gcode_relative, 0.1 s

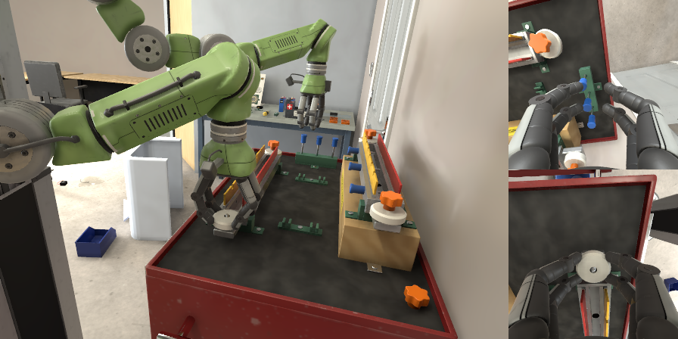R 403 -58 1015, 0 2 -100, -98 22 0, 32, tips 19 -23 145, 18 25 145, -18 25 145, -18 -26 145. L 599 420 1088, 0 -1 -100, 40 92 -1, 30, tips 19 23 146, 18 -23 146, -18 -23 146, -18 23 147. Base. Camera 465 -571 1315, -3 93 -37, 100 5 5

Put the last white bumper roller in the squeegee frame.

T1 G91 G1 X-0.1 Y0.0 Z-1.0 A0.0 B0.0 C0.0 S17.6
T1 M100 (thumb) 0.5 -13.4 6.9
T1 M100 (index) -1.0 20.0 11.6
T1 M100 (middle) -1.0 20.0 11.5
T1 M100 (ring) 0.0 -20.0 11.5
T2 G91 G1 X0.0 Y0.0 Z0.0 A0.0 B0.0 C0.0 S29.5
